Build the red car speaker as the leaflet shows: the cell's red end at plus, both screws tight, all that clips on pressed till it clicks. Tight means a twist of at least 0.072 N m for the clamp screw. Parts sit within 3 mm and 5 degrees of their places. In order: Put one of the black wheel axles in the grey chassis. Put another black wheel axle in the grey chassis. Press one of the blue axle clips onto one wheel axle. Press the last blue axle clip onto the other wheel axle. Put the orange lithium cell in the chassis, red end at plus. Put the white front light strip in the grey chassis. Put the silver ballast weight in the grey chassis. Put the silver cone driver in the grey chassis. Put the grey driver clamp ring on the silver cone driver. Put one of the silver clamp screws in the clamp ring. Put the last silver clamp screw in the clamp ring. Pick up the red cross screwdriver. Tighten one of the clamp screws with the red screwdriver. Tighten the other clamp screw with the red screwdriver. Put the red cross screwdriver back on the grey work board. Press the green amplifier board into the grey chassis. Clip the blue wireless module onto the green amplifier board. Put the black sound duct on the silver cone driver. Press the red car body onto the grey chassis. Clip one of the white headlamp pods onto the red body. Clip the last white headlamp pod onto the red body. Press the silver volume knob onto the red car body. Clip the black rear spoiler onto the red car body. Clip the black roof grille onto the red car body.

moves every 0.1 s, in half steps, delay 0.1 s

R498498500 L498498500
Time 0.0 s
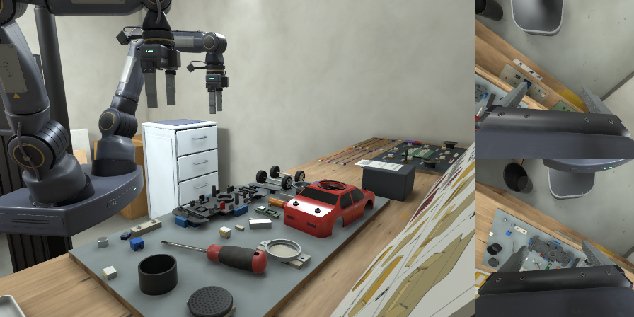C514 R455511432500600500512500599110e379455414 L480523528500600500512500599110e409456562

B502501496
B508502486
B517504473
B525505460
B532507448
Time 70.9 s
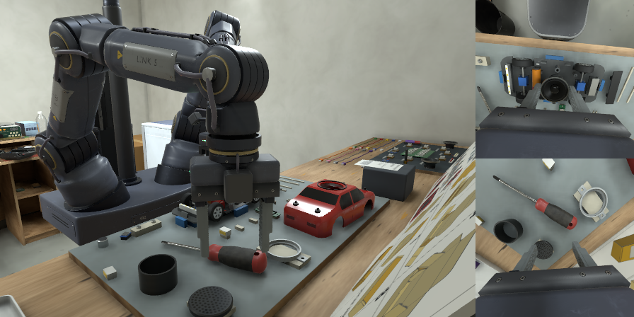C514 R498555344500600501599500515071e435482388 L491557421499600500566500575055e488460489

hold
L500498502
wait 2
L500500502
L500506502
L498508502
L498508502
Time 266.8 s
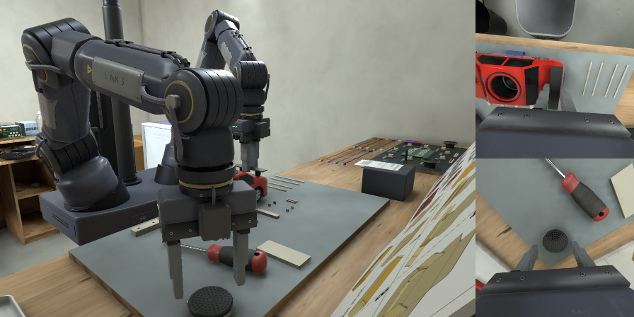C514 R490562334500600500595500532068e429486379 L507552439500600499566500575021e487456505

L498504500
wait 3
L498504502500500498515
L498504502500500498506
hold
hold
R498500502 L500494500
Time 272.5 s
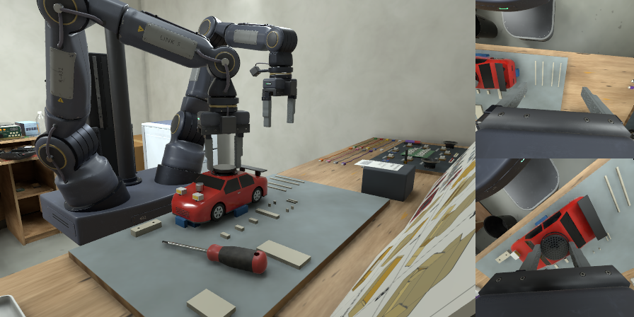C514 R491547421500600500595500532056e419460410 L530528475500600500566500575110e479455533

R498512500
R498512500
R498514500
hold
R496512500500500502500
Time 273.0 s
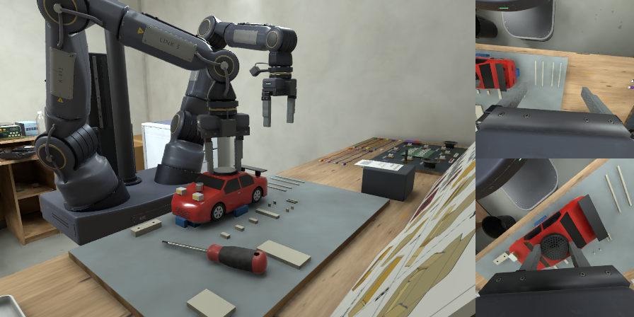C514 R491548421501600500595499532056e419460409 L530528475500600500566500575110e479455533

R496510500
hold
hold
hold
R498502500
R498504500500500502515
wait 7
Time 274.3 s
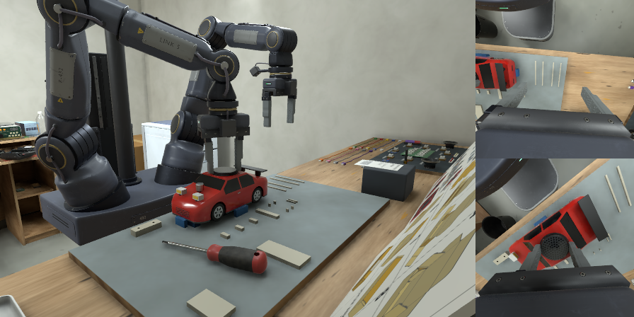C514 R492548421501600501595499532058e419460409 L530528475500600500566500575110e479455532

hold
hold
R496496500
R496474498
R492450494
R471438477
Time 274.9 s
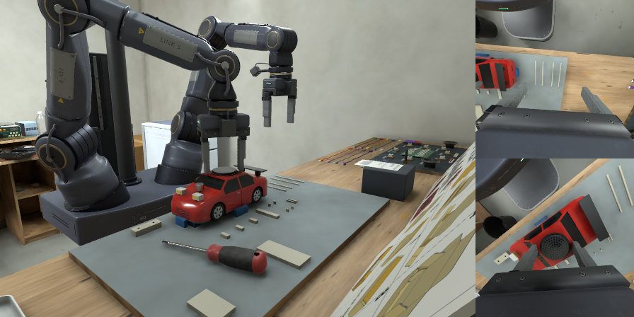C514 R491547421500600500595500532071e419460410 L530528475500600500566500575110e479455533

R448440456500500500539
R425448435
R412458424
R408462418
R410464422
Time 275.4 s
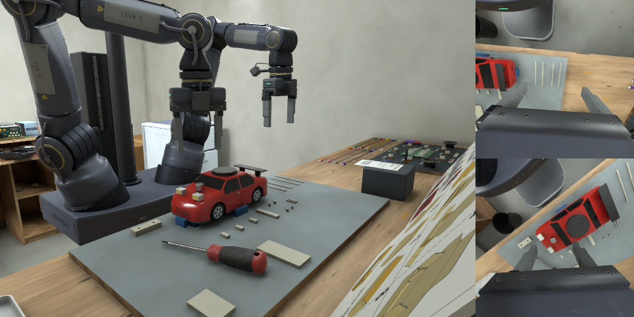C514 R476532408500600500595500532071e400456409 L530528475500600500566500575110e479455533

R414466426
R421468430498500500500
R437476445
R456484462
R477492481
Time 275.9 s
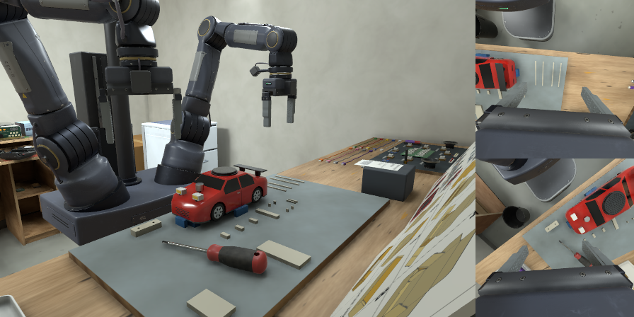C514 R455524389501600500595499532110e380455412 L530528475500600500566500575110e479455533

hold
hold
hold
hold
hold
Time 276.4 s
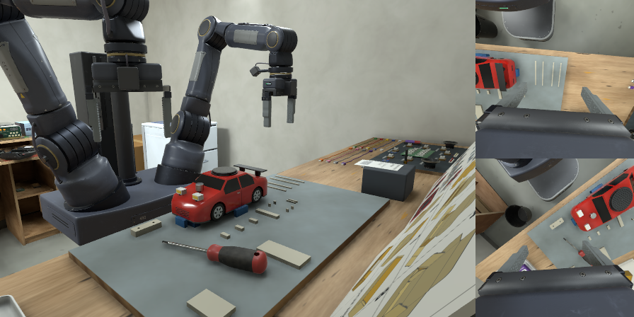C514 R452523387500600500595500532110e378455413 L530528475500600500566500575110e479455532

hold
R498498500
hold
hold
hold
